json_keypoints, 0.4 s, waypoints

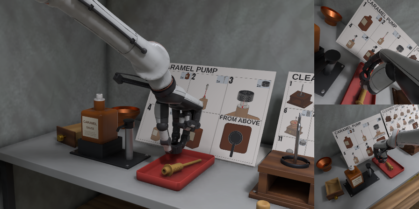R 602 -221 67, 5 -4 -100, 98 -18 5, 34, tips 22 38 176, 34 93 178, 9 94 177, -14 59 80, -31 59 73. Camera -331 -547 400, 90 37 -22, 38 -92 2
{"arm": {"points": [596.7, -216.3, 186.4, 575.9, -215.9, 65.1, 629.1, -225.7, 68.1], "thumb": [21.6, 37.8, 175.7], "index": [34.1, 92.6, 177.6], "middle": [8.8, 93.9, 177.3], "ring": [-14.1, 59.3, 80.1], "little": [-30.9, 59.2, 72.9]}}

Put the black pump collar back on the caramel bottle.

{"arm": {"points": [590.4, -180.2, 281.0, 578.9, -195.6, 160.9, 618.1, -190.5, 163.0], "thumb": [24.6, 63.7, 168.7], "index": [32.1, 79.6, 174.6], "middle": [8.2, 81.9, 173.3], "ring": [-14.9, 60.5, 79.5], "little": [-30.4, 59.2, 72.8]}}
